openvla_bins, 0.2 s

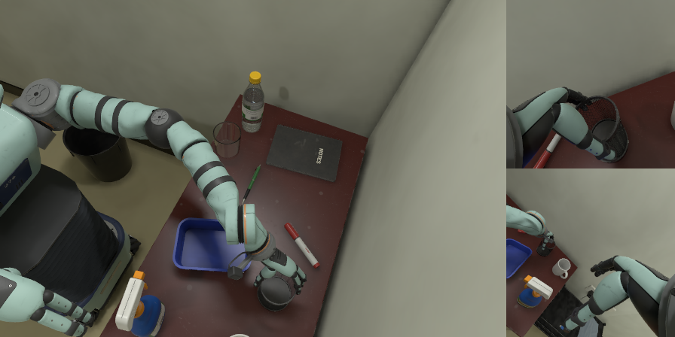R -252 170 421, -6 51 86, 93 35 -14, 81, tips 13 -10 103, 18 89 104, 3 90 105. L 56 263 759, -9 77 64, -99 -13 2, 78, tips 13 8 104, 18 -84 105, 3 -81 105. Camera 864, 5 -51 -86

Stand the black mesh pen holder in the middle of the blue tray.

128 128 128 128 128 128 255 128 128 128 128 128 128 128 128 128 129 127 127 128 128 128 199 128 128 128 128 128 128 128 128 128
